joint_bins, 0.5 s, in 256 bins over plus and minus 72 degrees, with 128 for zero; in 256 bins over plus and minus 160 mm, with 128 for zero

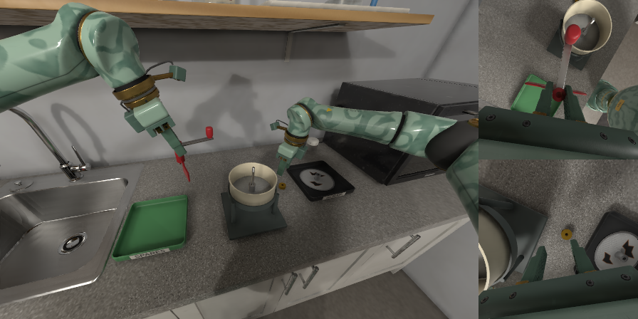R joints 106 50 -100 90 -115 95 -26, 550 -292 118, 12 5 -99, 60 -80 3, 42. L joints 113 24 -81 87 -106 106 -41, 499 35 285, 8 -31 -95, -96 -27 1, 19. Torso joints 337. Base. Head -15 35. Camera 152 -22 480, 79 -20 -58, -25 -97 0

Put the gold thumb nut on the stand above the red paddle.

119 119 121 108 132 125 93 98 131 90 126 92 133 126 111 0 128 128 128 128 128 128
